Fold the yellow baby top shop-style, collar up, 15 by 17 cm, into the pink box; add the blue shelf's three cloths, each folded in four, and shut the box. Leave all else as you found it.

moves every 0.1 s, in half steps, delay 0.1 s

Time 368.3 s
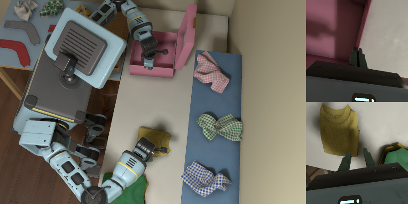C564 R484889364500598517515517403037e437820296 L487886484501600500490500401004e450821551

R499500496505528503500 L477502453500506502500e532490473
R499500496505528503500 L483502452e534490471
R500500498504528501500 L487502453500504502500e536492468
R500500498502526502500 L491502453e536494468
R500500498502516502500 L493502453e535492464
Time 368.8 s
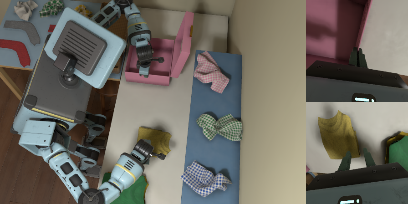C564 R484889363503598520489520403037e435820294 L483886472501600500488500401004e458819544

L492502451
R500500500 L492502449
L492502447
L491502445
L491502445
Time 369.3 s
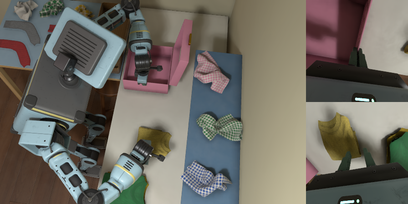C564 R484889363503598521487521403037e435820294 L481886461501600500488500401004e465818536

L491502445
L494502446e532492446
L494502446
L492502449
L492502449
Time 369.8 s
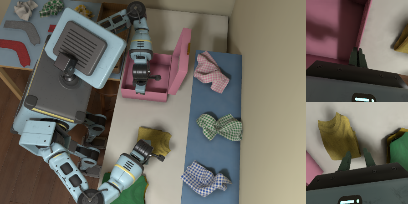C564 R484889363503598521487521403037e435820294 L479886446500600500488500401004e475816521

L495502452
L495502454
L494502458
L494502462
L495502466
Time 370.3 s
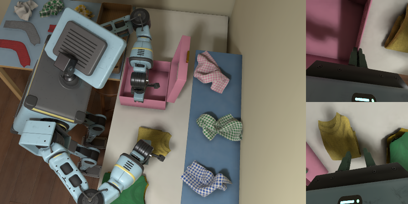C564 R484889363503598521487521403037e435820294 L477886435500600500488500401004e479817511

L498502472
L498502476
L499502482e505496479
Re503494504 L498502488500502502510
L499502492500502502507
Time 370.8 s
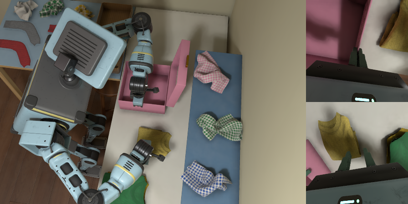C564 R484889363503598521487521403037e435821294 L477886430500600500488500401005e480816506

R502500500 L501502496
hold
L502500498500500500510
hold
hold
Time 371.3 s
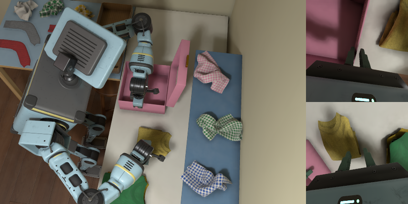C564 R484889363503598521487521403037e435820294 L476886429500600500487500401021e481816505

hold
L500500502500500500509
hold
L500498500
L500492500
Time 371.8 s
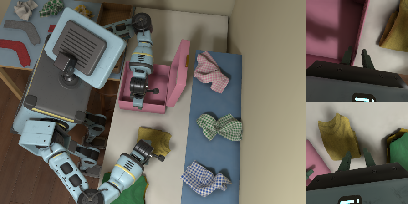C564 R484889363503598521487521403037e435820294 L477886430500600500487500401030e481816505

L500484500500500500503
L500474500
L500466500
L500460500
L500462500
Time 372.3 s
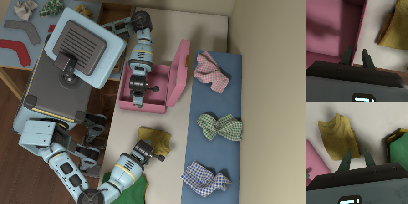C564 R484889363503598521487521403037e435820294 L477879430500600500487500401033e480812506

L500476500
L500492500500500500503
hold
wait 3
L500490500
L500482500
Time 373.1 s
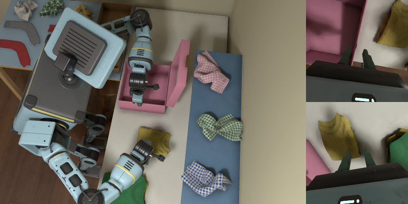C564 R484889363503598521487521403037e435820294 L477876430500600500487500401036e479811506

L500486500
hold
hold
L504502489498500500500
L509502478496500501500
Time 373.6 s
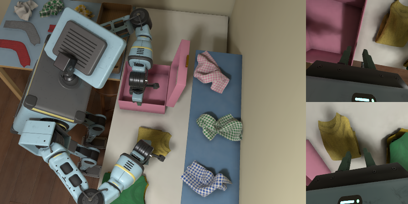C564 R484889363503598521487521403037e435820294 L477873429500600500487500401036e479810505

R500502502 L512504470494500501500
R500502502502500500500 L513504466492500501500
R500502502 L515504463494500501500
L516504461494502501500
R502502502502500500500 L518506461494500499500
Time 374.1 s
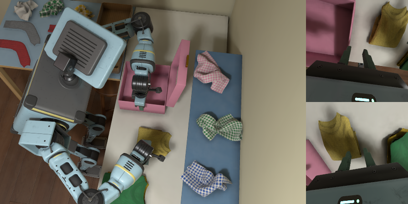C564 R484890364503598521487522403037e435820294 L480874422499600495487495401036e481811501

R503502504 L518506461494500499500e506506473
L516506461492500501500e504506473
R500502502 L515508465492500501500e505506479
R500504502502500500500 L512508472494500501500
R501502504 L510506476494500501500
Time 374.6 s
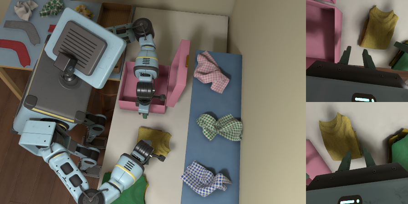C564 R485890364503597522487523404037e435821294 L485876411498599488487488402036e482814493

L511512480494500501500
R501502504 L509516482494500499500
R501502504502500500500 L508520485494500499500
L506522487494500501500
R500502502 L506526489494500501500
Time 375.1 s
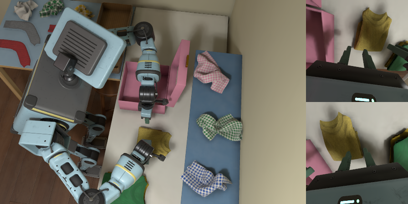C564 R485891365504597524487524404037e435821294 L487880406498599483487483402036e483818491

L506528489494500501500
R502502502 L506530489494500501500
R502502502502500500500 L506528489494500501500
R500502502 L505526491494500501500
L505522493496500501503
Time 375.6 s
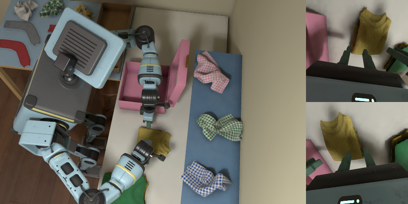C564 R485891366504597525487525404037e436822294 L489888403497597478487478403036e484824491

R500500502 L503518493496500501500
R500500502502500500500 L501514494494500501500
L502508498
hold
hold
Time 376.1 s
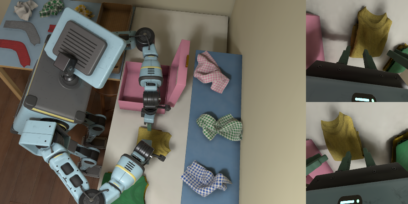C564 R485891366504597526487526404037e435822294 L489891402496597474487474404039e484827491

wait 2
R500508500 L500508500
R502514502 L502516500
R502520502 L502522498e501504494
R503524504 L502524498
R501528504 L502526498
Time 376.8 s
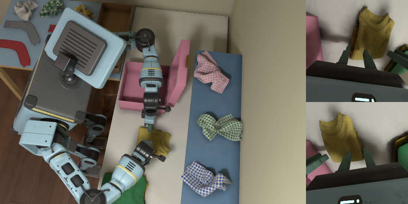C564 R486895366504597526487526404037e436824294 L490896401496597474487474404039e484828491

R503528504 L502528500
R503528504 L502530500
R503528504e509506509 L500530500
R503524504 L500526500
R501522504 L502524500
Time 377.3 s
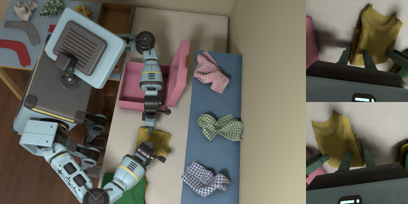C564 R486903367504597526487526404037e438826296 L490903401496597474487474404039e484833490

R500520502 L502522498
R502514502 L502514498
L500508500
R500504500
R500504502 L500506498
R501504504500500500494 L499506496500500500494
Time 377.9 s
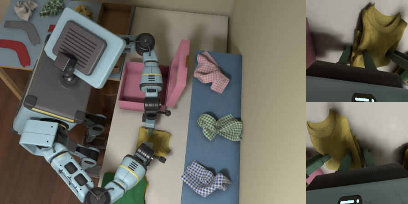C564 R486905368504597526487526404037e439828297 L490906401496596474487474404039e483834489

R501504506 L499506494
R501502508500500500495 L499506492500500500492
R501502506
R501502506500500500496 L499506496502500500495
R501500506 L499506494
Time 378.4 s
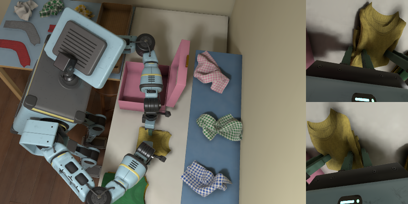C564 R486906369504597525487526404023e440828297 L490906400497596473487473405024e484835488

R501500504500500500495 L499506496502500500495
R503502504 L499506496
R503502504500500500496 L499508496502500502495
R501502506 L499508496
R501502504500500500495 L499508496502500500495
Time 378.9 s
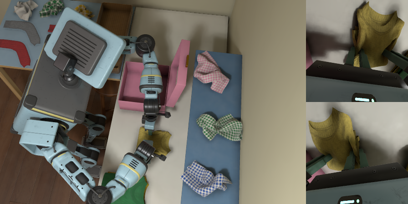C564 R487905370504597525487526404014e441828298 L490906398496596474487474404015e484835487

R501502504 L499508494
R501504504 L499508494
R501504504500500502495 L499510496500500502495
R500504500500500502495 L500510498500500502495
hold
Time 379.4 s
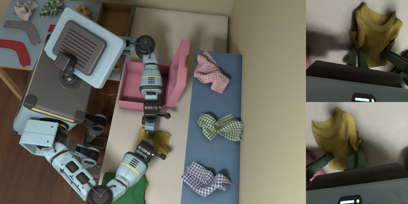C564 R487905372504597526487526404006e441828299 L490905397496596474487473405006e484835486

R500506498500500500500
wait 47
L498510500
hold
hold
R500500500 L498504500502500500500
R498494500 L498500500
R498490498498500500500 L498494500
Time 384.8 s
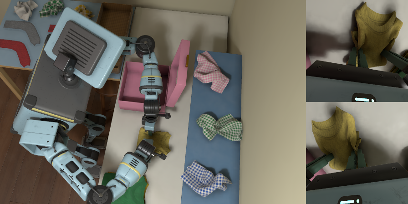C564 R487905372504597526487526404006e441828299 L490905397497597474487474404006e484834486

R500486498 L498488500502500500500
R500482500 L498484500
R498480500498500500500 L496480499502500500500
R498480500 L496478501e502480498
R496480503e500482500 L496478501
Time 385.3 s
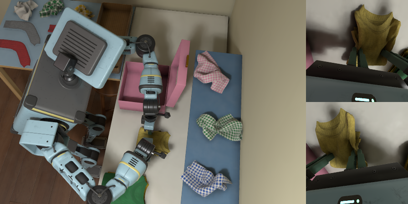C564 R486901371504597524487525404006e441826298 L489902397497597475487475404006e484833486

R494478503e498484498 L496478503
R492474503e495486497 L494474503
R488472502 L488470504
R484468502 L484468502
R481466505 L481466505
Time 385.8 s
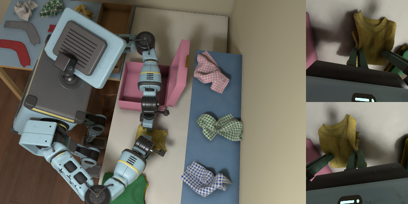C564 R484894372504597524487524404006e440822297 L487894398497597475487475404006e484827487

R479464507 L477464506
R475462506 L475462508
R473460506 L473462506
R473460506 L471462509502500502500
R471462509 L471462509
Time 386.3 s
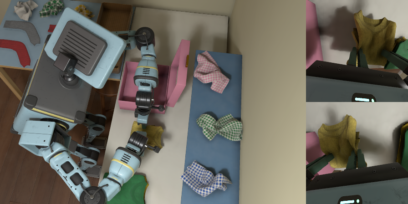C564 R478884374504597524487524404006e437818296 L481885399497597475487475404006e484822489

R471462509e490472498 L471464509e497472505
R473464506e490474498 L473464508
R473466506 L473466506
R475468506 L475468506
R479472505 L479472505
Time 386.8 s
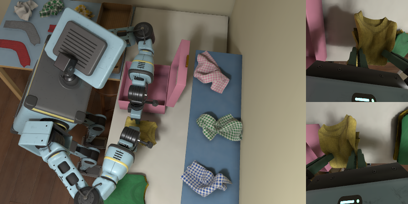C564 R470873376504597524487525404006e434812294 L473874401496597476487476404006e483815491

R481474505 L481474507
R484478504 L484480504
R488484502 L488486504
R494492501 L494492501
hold
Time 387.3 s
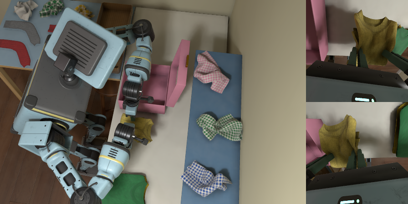C564 R466868377504597524487524404006e432809294 L469868402496597476487476404006e482812491

hold
hold
hold
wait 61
R501496508497500496500 L501496508499498496500
R502490516497502492500 L502490514501498492500
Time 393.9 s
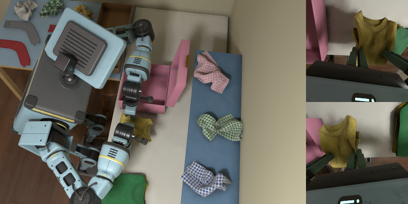C564 R466868377504597524487524404006e432809294 L469868402496597476487476404006e482812491

R501486522497502492500 L501486520500498490500
R501484522497502492500 L502486524500498490500
R504484524497502490500 L502486526500496490500
R504486528497502490500 L504486528503498491500
R505488532497502490500 L505488530503498491500
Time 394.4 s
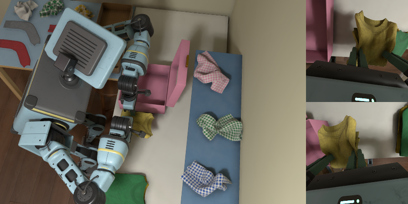C564 R467864384513597520487522403006e437805299 L469864409507597477487478403006e481808497

R505492534497502492500 L505492532501498492500e490482530
R506496538497502494500 L506496538501498494500
R507498543 L507498543501500496500
R508500551500500498500e534484551 L508502549502500498500
R509500557499500496500e535482557 L510500555502498498500
